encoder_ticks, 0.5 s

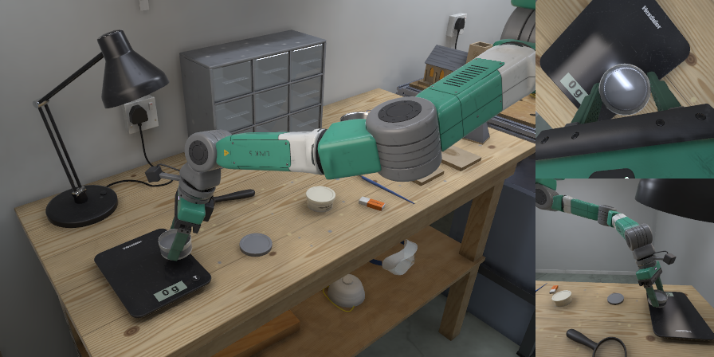R joints -3 76 99 68 117 59 -45, 588 -353 60, 35 -20 -91, -48 -88 0, 65. Torso joints 488. Camera 888 363 664, -52 -68 -52, -79 61 -1
2009,2914,3174,2823,3376,2715,1537,65,488

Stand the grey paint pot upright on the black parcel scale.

2119,2906,3129,2577,3297,2671,1709,55,488
